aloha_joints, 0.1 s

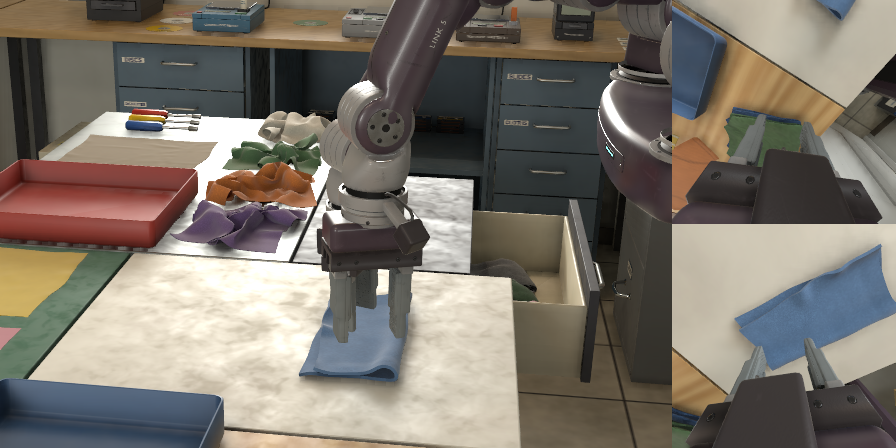R joints -36 72 1 73 -4 37 57, 455 82 876, -3 -7 -100, -31 -95 8, 56. L joints 21 29 34 92 1 25 -92, 415 327 972, 0 -1 -100, -94 -34 0, 50. Torso joints 825. Base. Camera 328 1336 1456, 11 -93 -34, -99 -13 2
[0.372, 0.503, 0.595, 1.612, 0.011, 0.430, -1.607, 0.53, -0.620, 1.264, 0.023, 1.277, -0.069, 0.643, 0.988, 0.59, 0.825, 0.000, 0.000, 0.000]

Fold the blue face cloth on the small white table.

[0.381, 0.492, 0.599, 1.622, 0.004, 0.420, -1.602, 0.53, -0.653, 1.308, 0.015, 1.224, -0.080, 0.656, 0.890, 0.63, 0.825, 0.000, 0.000, 0.000]
